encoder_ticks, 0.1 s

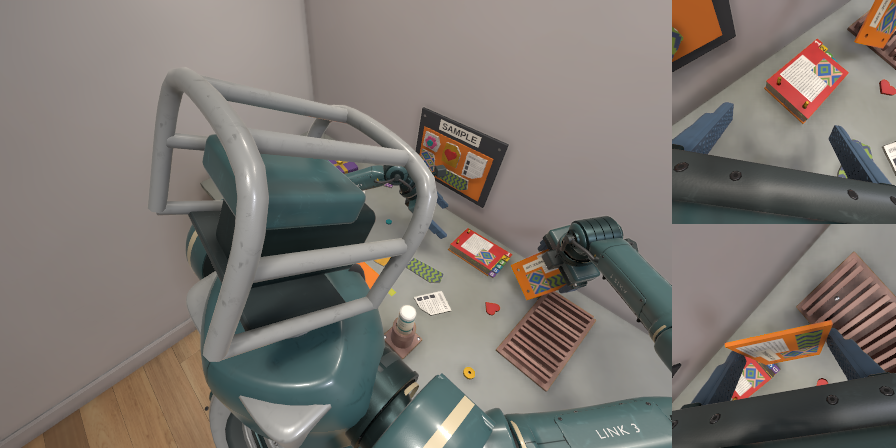R joints 105 39 -111 88 -91 60 83, 594 -190 127, 37 10 -92, -49 -83 -28, 92. L joints 51 35 -47 92 -110 64 -17, 578 99 84, 39 -58 -71, -83 -56 0, 110. Torso joints 338. Base. Camera -54 -208 774, 42 53 -73, 75 -66 -4
3245,2487,780,3046,1017,2732,2993,92,2625,2441,1518,3091,797,2775,1853,110,338,0,0,2048

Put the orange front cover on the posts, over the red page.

3223,2464,804,3001,1083,2748,3027,87,2625,2441,1518,3091,797,2775,1853,110,338,0,0,2048
